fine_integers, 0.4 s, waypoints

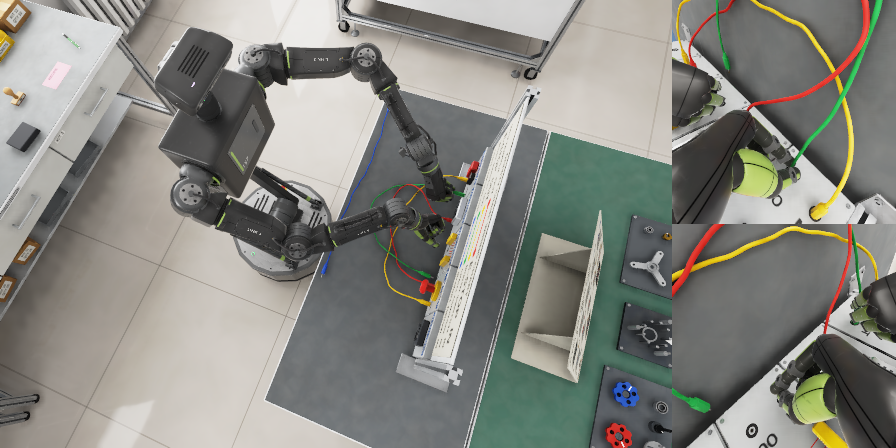R 703 -37 77, 71 -43 -56, 13 86 -50, 0, tips 10 44 121, 21 47 125, 7 44 68, -10 41 61, -21 40 55. L 700 151 74, 74 33 -58, -6 90 43, 0, tips 19 -37 125, 19 -51 126, 6 -44 68, -10 -41 60, -22 -40 55. Base. Camera 605 -412 1290, -17 26 -95, 93 36 -7
70304,-3704,7691,-1131,22389,-6704,0,981,4429,12098,2112,4688,12452,659,4404,6820,-988,4120,6084,-2141,3969,5536,70012,15063,7366,1622,22436,5421,0,1856,-3685,12516,1945,-5141,12586,641,-4398,6767,-1005,-4092,6022,-2174,-4024,5452,0,0,0

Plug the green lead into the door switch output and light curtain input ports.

70377,-3656,7638,-1121,22402,-6683,0,1131,3479,12248,2062,5638,12652,659,4354,7070,-989,4070,6284,-2063,3982,5515,70049,15245,7354,1593,22311,5443,6,1577,-4338,12141,1750,-4792,12294,642,-4400,7002,-1035,-4137,6110,-2084,-3979,5591,56,54,-1
